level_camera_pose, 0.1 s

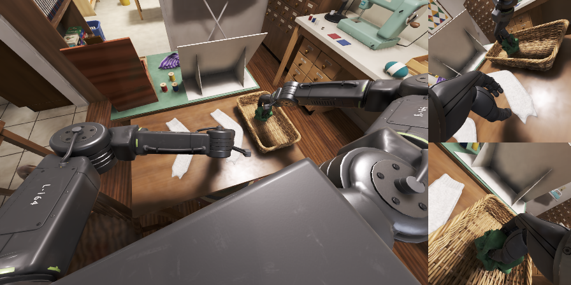R 231 538 496, 0 100 -2, -30 2 95, 18, tips 12 19 105, 18 48 106, 3 51 105, -11 44 102, -23 45 92. L 63 504 279, 11 99 -2, -21 0 -98, 34, tips 13 -16 105, 17 -63 105, 3 -63 105, -10 -63 102, -24 -65 91. Base. Head -25 59. Camera 606, 0 86 51, 100 0 0
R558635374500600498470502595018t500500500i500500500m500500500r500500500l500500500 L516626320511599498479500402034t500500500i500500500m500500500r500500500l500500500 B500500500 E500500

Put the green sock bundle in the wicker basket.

R557642376500600500470500595004t500504499i500498500l500501500 L523631320507600499479501402034i500501501m500501501l500499500
